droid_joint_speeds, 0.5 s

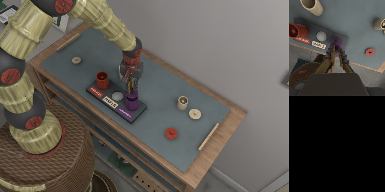R joints 34 3 41 106 0 30 -34, 396 -250 189, 0 0 -100, 0 -100 0, 11. Torso joints 420. Base. Camera -311 -482 1232, 55 13 -83, 28 -96 3

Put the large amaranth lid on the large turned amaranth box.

[0.00, 0.08, 0.06, -0.03, 0.00, -0.11, 0.00, 1.00, 0.000, 0.000, 0.000, 0.000]
